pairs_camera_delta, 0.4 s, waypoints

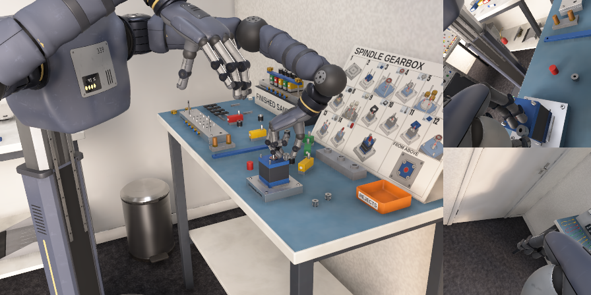R -15 -100 748, 5 92 38, 87 15 -47, 96, tips 15 -12 123, 21 106 124, 4 106 125, -13 107 122, -28 104 102. L 164 12 1169, 5 92 38, 93 10 -36, 17, tips 15 -30 125, 24 -62 126, 6 -63 125, -10 -41 66, -21 -39 59. Base. Camera 575, -5 -92 -38

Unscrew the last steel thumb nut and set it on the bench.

R: position x=+0 y=+0 z=+0 | L: position x=+0 y=+0 z=+0 rotation rx=-0.2 ry=-4.0 rz=-1.7 grip=-17 thumb thumb_x=+0 thumb_y=-4 thumb_z=+0 index index_x=-1 index_y=+6 index_z=+0 middle middle_x=+0 middle_y=+9 middle_z=+0 little little_x=-1 little_y=+0 little_z=-1 | base forward=+0 left=+0 turn_left=+0.0
